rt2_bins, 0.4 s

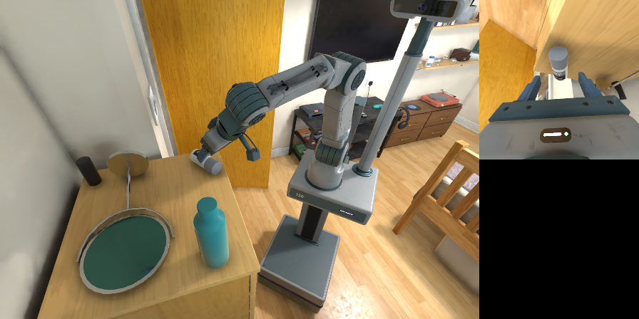R 491 -278 81, -13 -56 -82, 98 -22 -1, 76. Camera 902 44 481, -66 -38 -64, -48 88 -2

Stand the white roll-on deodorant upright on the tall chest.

0 124 106 96 128 128 129 79
